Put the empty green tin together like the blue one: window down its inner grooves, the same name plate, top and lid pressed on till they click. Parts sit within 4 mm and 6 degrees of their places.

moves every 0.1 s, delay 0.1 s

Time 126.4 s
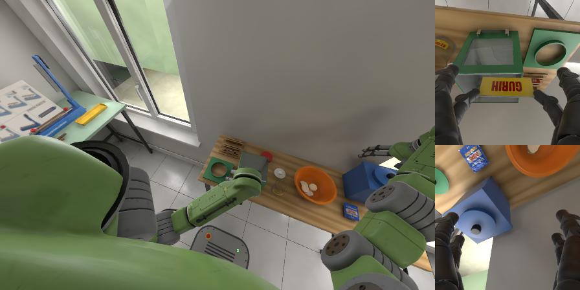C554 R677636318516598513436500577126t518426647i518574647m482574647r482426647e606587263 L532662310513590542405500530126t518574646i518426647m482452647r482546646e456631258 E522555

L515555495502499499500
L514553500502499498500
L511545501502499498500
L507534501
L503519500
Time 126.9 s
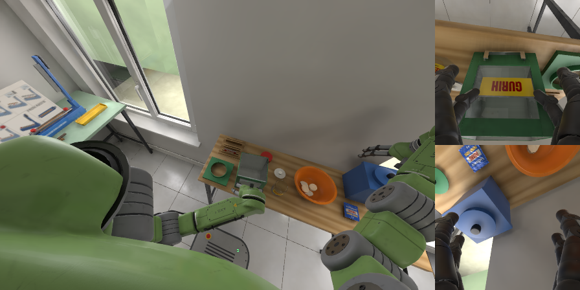C554 R677637318516598513436500577126t518426647i518574647m482574647r482426647e605587263 L540688307513588546404500527126t518574646i518426647m482452647r482546646e458636258 E522555

L500506500500500499500
L499500499
hold
L499501499
L499506501501500500500
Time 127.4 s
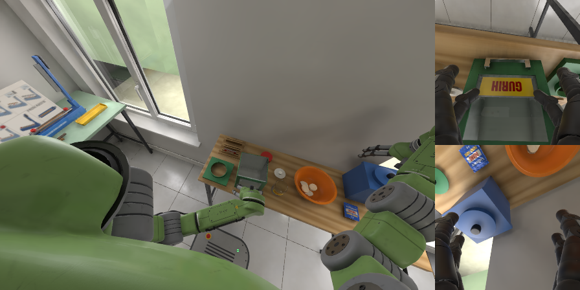C554 R677636318516598513436500577126t518426647i518574647m482574647r482426647e606587263 L542693308513588546404501527126t518574646i518426647m482452647r482546646e459637258 E522555

L500511503502500499500
L500514503502500499500
L500515503502500499500
L500511504
L500506504
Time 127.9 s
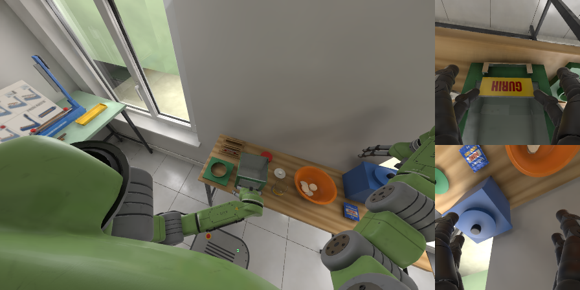C554 R677636318516598513436500577126t518426647i518574647m482574647r482426647e606587263 L542698309514587548404501527126t518574646i518426647m482452647r482546646e459638258 E522555

L500504503499500500500
L499506501497500501500
L499508501495500501500
L499508501495500501500
hold
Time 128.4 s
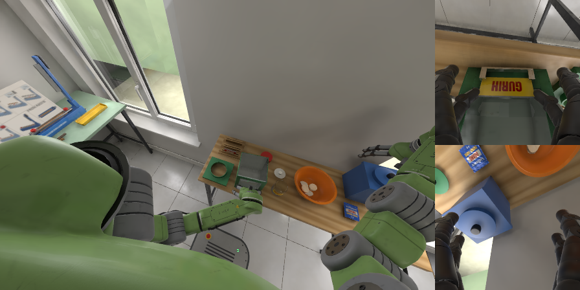C554 R677636318516598513436500577126t518426647i518574647m482574647r482426647e606587263 L542702310513588545404501527126t518574646i518426647m482452647r482546646e461638259 E522555

hold
L499501500499500500500r500491501
Lr500487501
Lr500483500
L497502500m500514499r500486500
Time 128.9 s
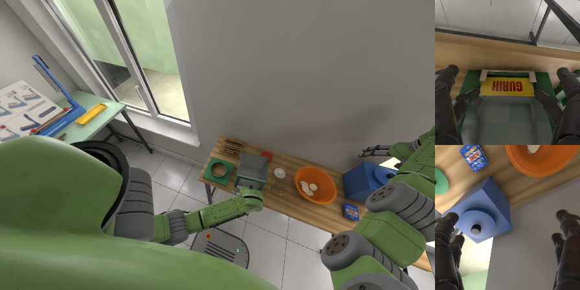C554 R677636318516598513436500577126t518426647i518574647m482574647r482426647e606587263 L543703311512590543404501527126t518574646i518426647m482453647r482547647e462638260 E522555

Lm500504500r500495500
L497503500m500499500r500500499
Lt500502500m500499500r500501500
Lt500503500m500498500r500502500
Lm500497500r500502500
Lm500492500r500507501
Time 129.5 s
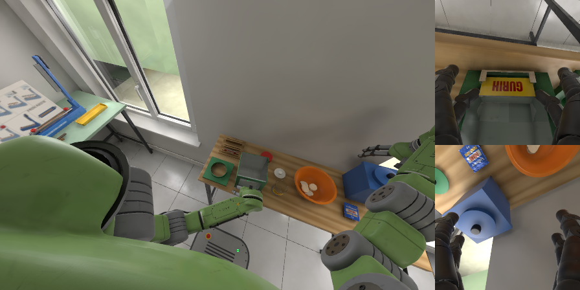C554 R677636318516598513436500577126t518426647i518574647m482574647r482426647e606587263 L543703311513590543404501527126t518576646i518426647m482452647r482548646e462638260 E522555

Lt500498500m500485500r500515500
Lm500476499r500523500
Lt500496500m500469496r500531497
Lt500496500m500464494r500534495
Lt500495500m500473493r500523495
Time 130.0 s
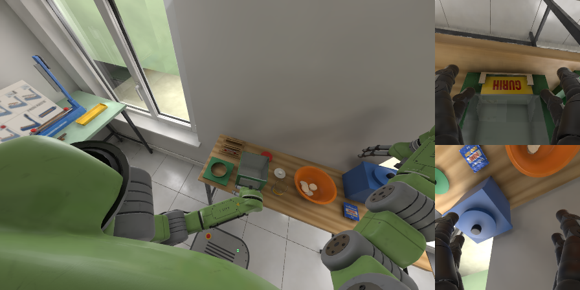C554 R677636318516598513436500577126t518426647i518574647m482574647r482426647e606587263 L542704311512590543404500527126t518574647i518426647m482433648r482568647e462638260 E522555

Lt500497500i500502500m500499500r500499500
Li500503500m500510503r500491503
L498497498i500503500r500490503
L497487495m500507501
L495476492500499500500
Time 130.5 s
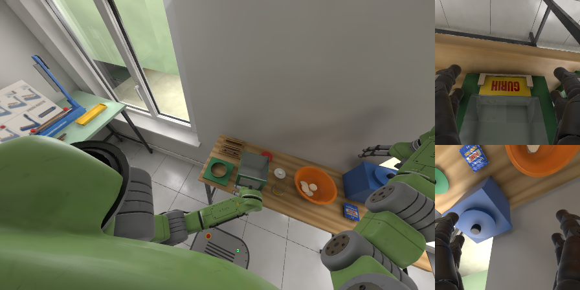C554 R676636317516598513436500577126t518426647i518574647m482574647r482426647e605587263 L542703310512590542404501527124t518570647i518430647m482428646r482572646e462638259 E522555

L484468492500497500500m500501500
L470467494500494500500
L457471498500491500500
L450476502501489501500
L447480504501488501500
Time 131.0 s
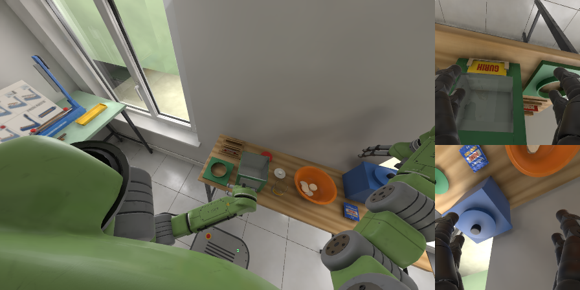C554 R676637318516598513436500577126t518426647i518574647m482574647r482426647e605587263 L529688308509590543402501518124t518570647i518430647m482430646r482571647e452635256 E522555

L447481504501488501500
L447481505500487501500
L449482508501487501500
L455488519501485501500
L465495531501483501500
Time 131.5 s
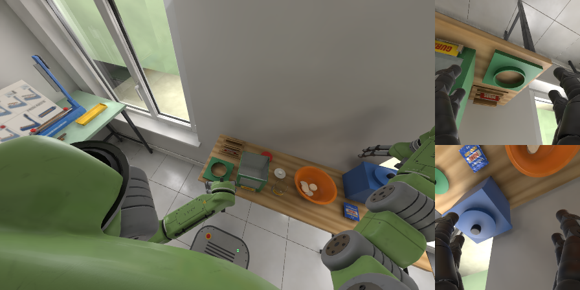C554 R677636318516598513436500577126t518426647i518574647m482574647r482426647e606587263 L504679312499589545400501497124t518570647i518430647m482430646r482571647e438630247 E522555

L484505542501482501500
L501513548501484501500
L513517550501486500500
L517518546501489500500
L515515538501491500500
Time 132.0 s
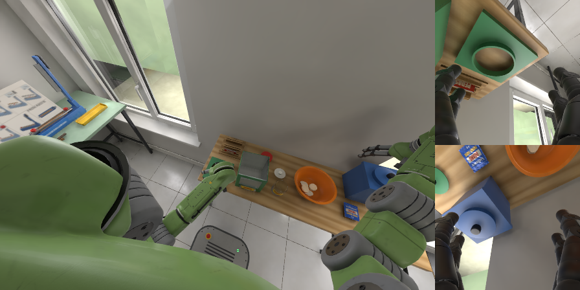C554 R677637318516598513436500577126t518426647i518574647m482574647r482426647e606587263 L501684334486589543405500470124t518570647i518430647m482430646r482571647e451633251 E522555

L511511528501493500500
L505505515
L501502505
hold
hold
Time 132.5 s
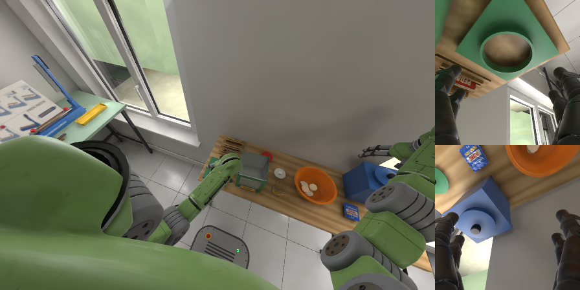C554 R677636317516598513436500577126t518426647i518574647m482574647r482426647e606587262 L505688343483589542407500462124t518570647i518430647m482430646r482571647e462635261 E522555

L497512505500499500500
L496524510
L494531513
L494529512
L494526509
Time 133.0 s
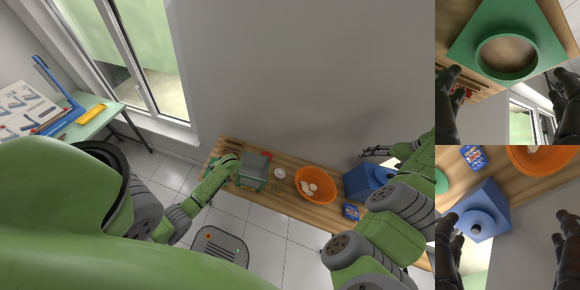C554 R677637317516598513436500577126t518426647i518574647m482574647r482426647e606587262 L503698348482589542408500461124t518570647i518430647m482430646r482571647e463636263 E522555

L495522507
L497513504
hold
L499500499
hold
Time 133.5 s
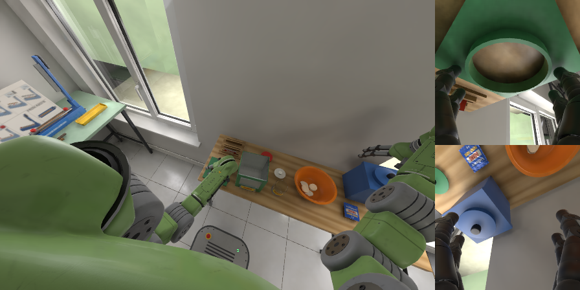C554 R677636317516598513436500577126t518426647i518574647m482574647r482426647e606587262 L502705350482589542408500461124t518570647i518430647m482430646r482571647e465638265 E522555

Lt500494500i500504500
Lt500488502i500511502
Lt500488502i500511502
Lt500488501i500511501
Lt500489500i500512501
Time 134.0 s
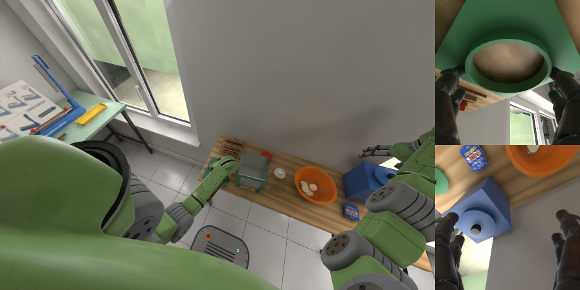C554 R677636317516598513436500577126t518426647i518574647m482574647r482426647e606587262 L502705350482589542408500461106t518561648i518438648m482430646r482571647e464638265 E522555

Lt500490500i500513501
Lt500488500i500517502
Lt500485500i500518502
Lt500482501
Lt500479501
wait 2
L499493500
L499485500
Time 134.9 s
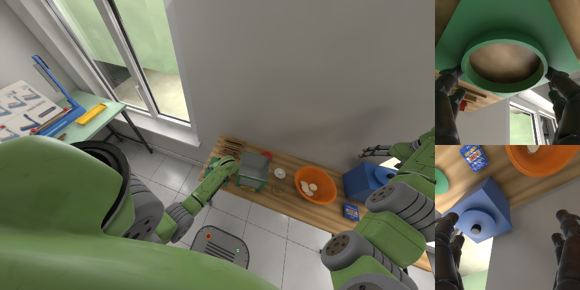C554 R677636317516598513436500577126t518426647i518574647m482574647r482426647e606587263 L502705350482589542408500461102t518555648i518437647m482430646r482571647e465638265 E522555

L499477500
L498473500
L498474499
L499478499
L499487500
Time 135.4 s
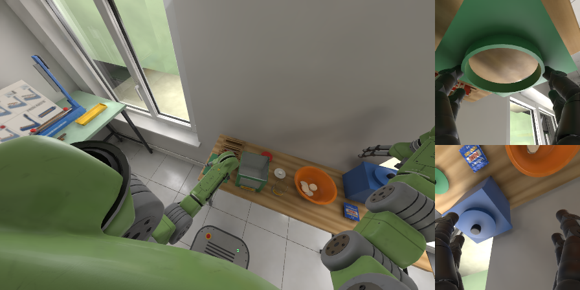C554 R677636317516598513436500577126t518426647i518574647m482574647r482426647e606587262 L502694350483589542408500462100t518552649i518436647m482430646r482571647e464636264 E522555

hold
L499499500
hold
L499497499
L499485499500499499500
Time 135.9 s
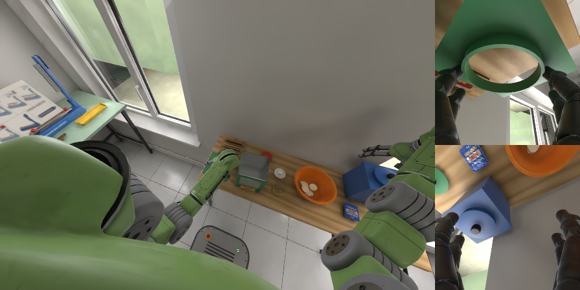C554 R677637317516598513436500577126t518426647i518574647m482574647r482426647e606587262 L502691350482589542408500461100t518552649i518436647m482430646r482571647e464635264 E522555

L500471499
L501457499500498499500e504495504
L501448499501498499500
L502443499501498499500
L505442498500498499500
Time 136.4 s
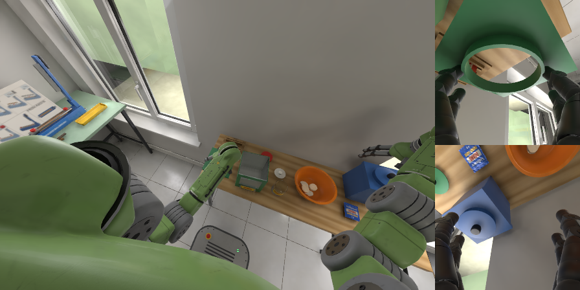C554 R677636317516598513436500577126t518426647i518574647m482574647r482426647e606587262 L503675350483589543409502460100t518552649i518436647m482430646r482570647e465633265 E522555

L513446495500497499500
L522451492500497499500
L534462488501497499500
L545473484501497499500
L551485482501498498500
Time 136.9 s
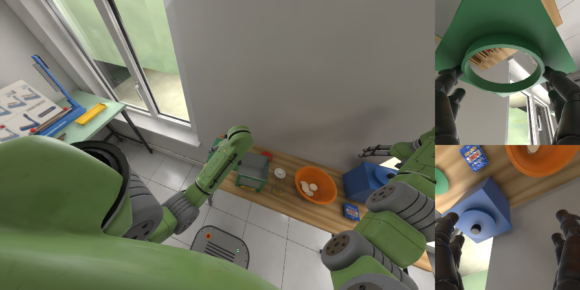C554 R677636317516598513436500577126t518426647i518574647m482574647r482426647e606586262 L512650347483589543410504456100t518552649i518436647m482430646r482570647e472624270 E522555

L553493482500498498500
L552498482500498498500
L550501482
L537509486501499498500
L522516491
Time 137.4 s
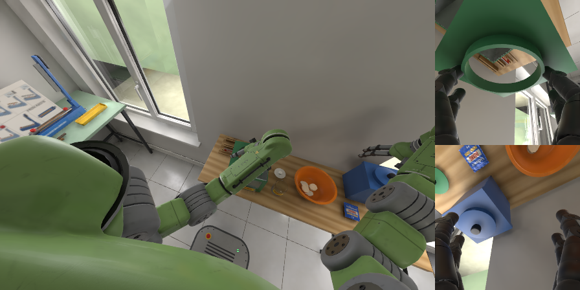C554 R676636317516598513436500577126t518426647i518574647m482574647r482426647e605587262 L539646338483588543412506452100t518552649i518436647m482430646r482570647e486617274 E522555

L509514495
hold
hold
hold
Le503503503
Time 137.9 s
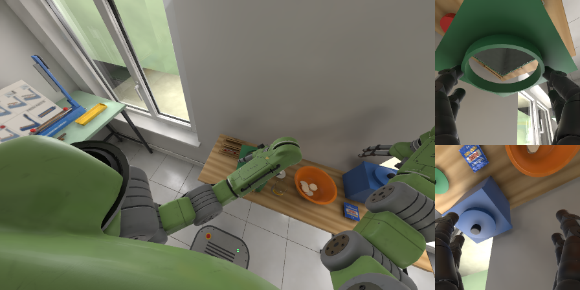C554 R676636317516598513436500577126t518426647i518574647m482574647r482426647e605587262 L545651336484588544413508452100t518552649i518436647m482430646r482570647e489617274 E522555

hold
L499507500
L498520501
L498525501
L498518500
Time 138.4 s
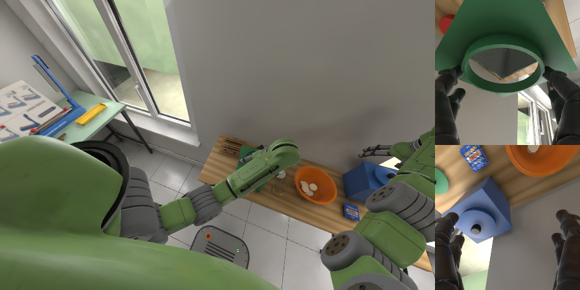C554 R676636317516598513436500577126t518426647i518574647m482574647r482426647e605587262 L545655336484588544413508452100t518552649i518436647m482430646r482570647e489619274 E522555

L499509499
L499506499
L499505499
L501502500
L503500502
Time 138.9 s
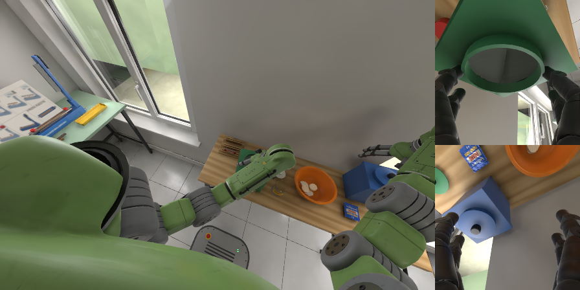C554 R676636317516598513436500577126t518426647i518574647m482574647r482426647e605587262 L545661336484588544413508452100t518552649i518436647m482430646r482570647e488622273 E522555

L503499502
L502501502
L501503500
L500504500499500501500
L500504500498500503500
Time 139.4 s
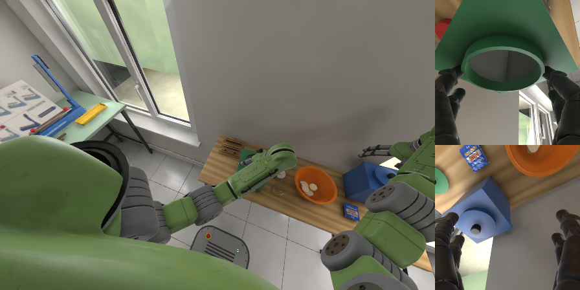C554 R676636317516598513436500577126t518426647i518574647m482574647r482426647e605587262 L547662337484588544413508452100t519552649i518436647m482430646r482570647e490621274 E522555

L500504501497500504500
L501505501497501504500
L500507501498501504500
L499511500
L499515500
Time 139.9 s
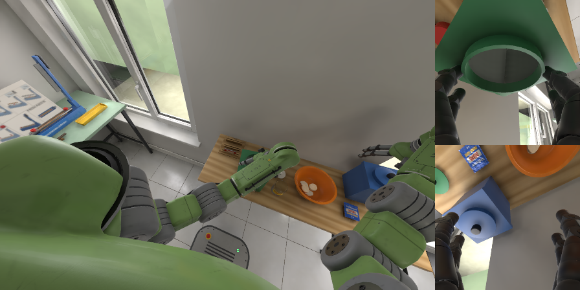C554 R677636318516598513436500577126t518426647i518574647m482574647r482426647e606587263 L548663338480589541412502452100t519552649i518436647m482430646r482570647e493620277 E522555

L499518500
L499521500
L499524500497500504500
L499525500
hold
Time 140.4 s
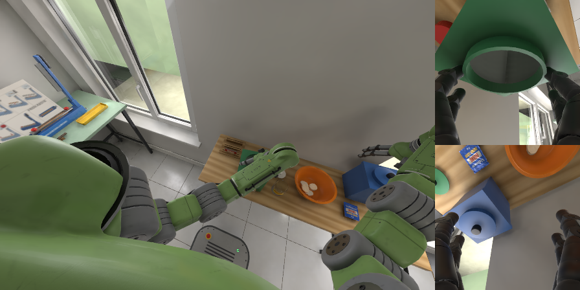C554 R677636318516598513436500577126t518426647i518574647m482574647r482426647e607587265 L550664339482589542413505452101t517554648i518438647m482430646r482570647e495620278 E522555

L498520499
L498510499
L499503500
L500501500
L499500499t500484500
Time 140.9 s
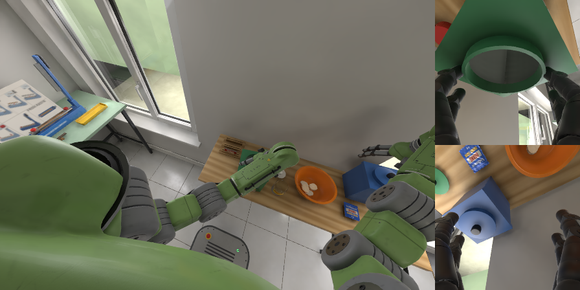C554 R677636318516598513436500577126t518426647i518574647m482574647r482426647e607586263 L549664338481589541413503452100t518553648i518437646m482430646r482570647e494620277 E522555

hold
Lt500486500i500521503
Lt500487499
Lt500488499
hold
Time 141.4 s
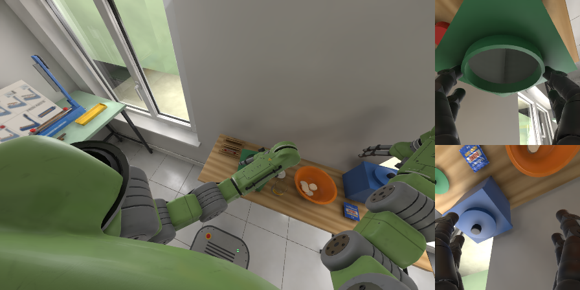C554 R676636317516598513436500577126t518426647i518574647m482574647r482426647e606586263 L548663338479589540412501452100t519552648i518436647m482430646r482570647e493619277 E522555

L498501499
Re501498501 L497492498500500502500e504500501
L496479497501499501500
L496470496503498498500
L494469494505497497500
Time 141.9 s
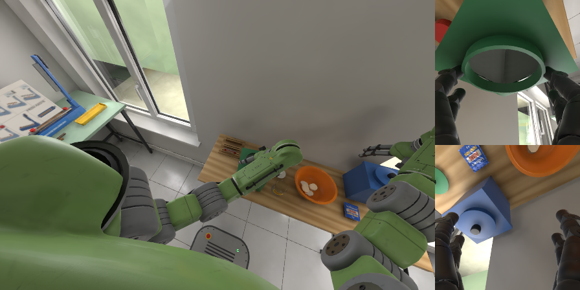C554 R676636317516598513436500577126t518426647i518574647m482574647r482426647e605586262 L547657337479589541413502451100t518553648i518437647m482430646r482570647e493619276 E522555

L494479495504498498500
L496490497502499499500
hold
L500500500
L500501500e500495501
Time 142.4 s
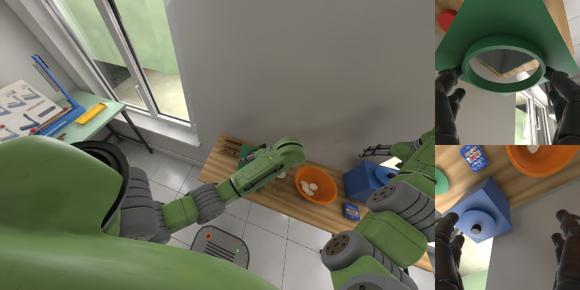C554 R676636317516598513436500577126t518426647i518574647m482574647r482426647e605586263 L546650336480587545414507449100t518553648i518437647m482430646r482570647e492617275 E522555

L500506500501501500500e499498499
L500512499502502500500
L499517499502502500500
L500516499502502500500
L500514499
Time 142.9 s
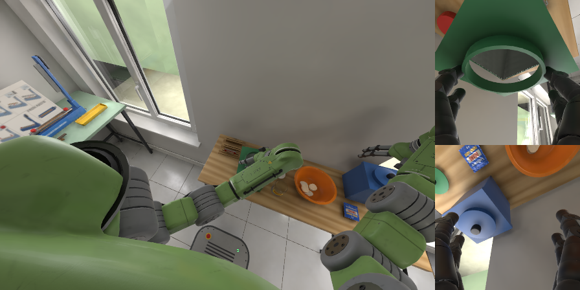C554 R676637317516598513436500577126t518426647i518574647m482574647r482426647e605586262 L547657336481586547413507451100t518553648i518437647m482430646r482570647e491619274 E522555

L500510499
L499507500
L499506500
L500504500
L501502501
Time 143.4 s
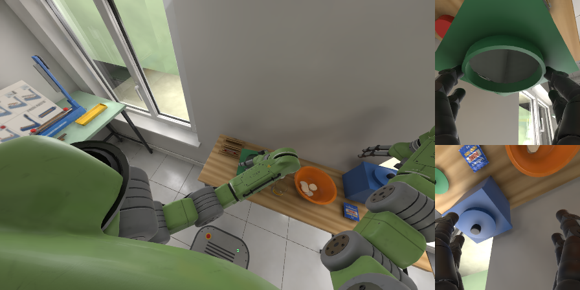C554 R676637317516598513436500577126t518426647i518574647m482574647r482426647e605586262 L547662336481586548413507452100t518553648i518437647m482430646r482570647e490621273 E522555

L502500501
L503500502
L502501501
L501503501
L500504500499500501500
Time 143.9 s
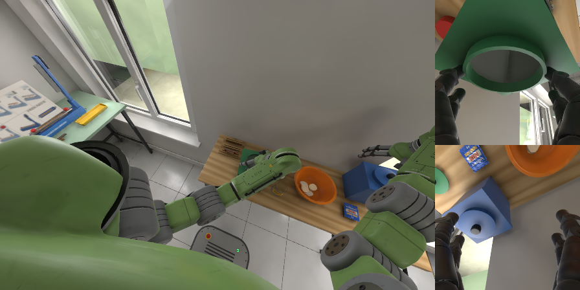C554 R676637317516598513436500577126t518426647i518574647m482574647r482426647e605586262 L549663337481586548413507452100t518554647i518438647m482430646r482570647e492621274 E522555

L501505500498500503500
L501505501498500504500
L501505501498500504500
L500505500499500503500
L499508499499500501500
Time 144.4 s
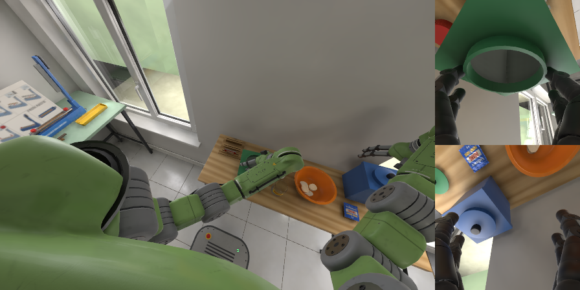C554 R676637317516598513436500577126t518426647i518574647m482574647r482426647e605586262 L550665338475586545412500452100t518555647i518438647m482430646r482570647e495619276 E522555

L499511499
L498514500
L498517500
L498519500
L498520500
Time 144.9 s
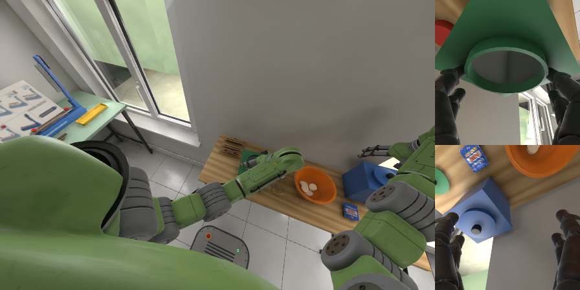C554 R677636318516598513436500577126t518426647i518574647m482574647r482426647e606586264 L551666339476586545413501451101t517557647i518440647m482430646r482570647e497619278 E522555

L497520499
L497512499
L497502499
L497498499
L498495499
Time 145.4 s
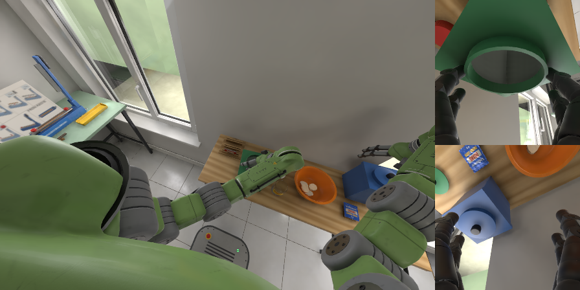C554 R677637318516598513436500577126t518426647i518574647m482574647r482426647e606586263 L550666338476586544412500452100t518556647i518439647m482430646r482570647e497619277 E522555

Lt500487500
Lt500489499i500519502
hold
L498496499t500490499
Li501519502
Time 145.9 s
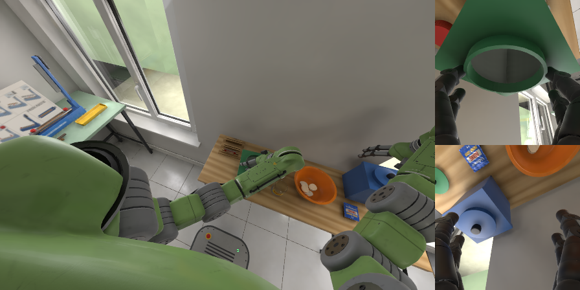C554 R676637317516598513436500577126t518426647i518574647m482574647r482426647e605586262 L549665337475586544412499452100t519556646i518439648m482430646r482570647e495619276 E522555

hold
hold
L499499499t500491500i500515502
L499500499t500497500i500505501
L498500499t500501500i500499500
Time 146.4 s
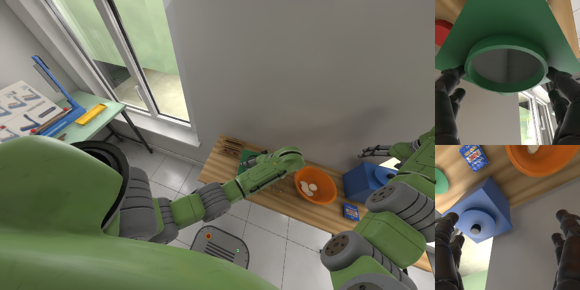C554 R676637317516598513436500577126t518426647i518574647m482574647r482426647e605586262 L549665338475586544412499452101t519556646i518440648m482430646r482570647e495619276 E522555

L498498498i500498500m500498500r500502500
L499487497t500501500i500498500m500497500r500503500
L497475498500499500500t500502500i500498500m500497500
L481471506500495500500t500507501i500495500m500497500
L463477514500490500500t500513501i500492499m500499500
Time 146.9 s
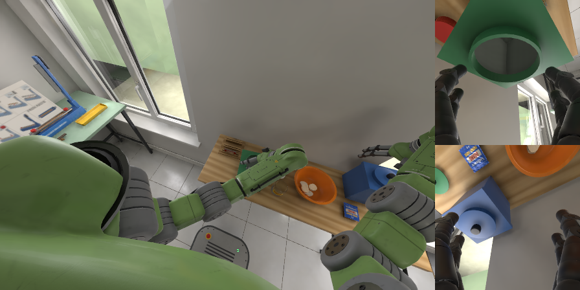C554 R676637317516598513436500577126t518426647i518574647m482574647r482426647e605586262 L549658337475586544413500451106t519559646i518436648m482426646r482574647e496617276 E522555

Re501498501 L450485520500487500500t500512501i500493500e483501507
L446490523500485501500i500495499e482501508
L445493524500485501500m500501501e483501509
L445493524500485501500t499501500e484500509
L445494523500485501500
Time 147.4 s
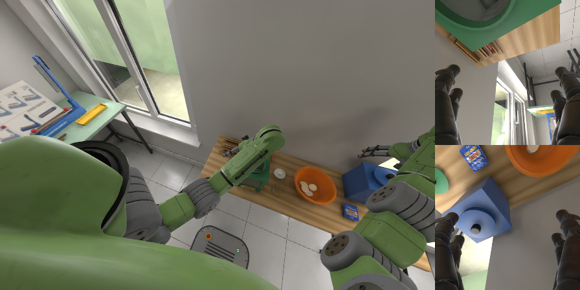C554 R676637317516598513436500577126t518426647i518574647m482574647r482426647e605586262 L524653349466586537426500432126t519572647i518428647m482426646r482574647e487617279 E522555

L446491523500485501500m500501500
L446489523500485501500
L446488523500485500500
L445487523500485500500
L446485523500485500500
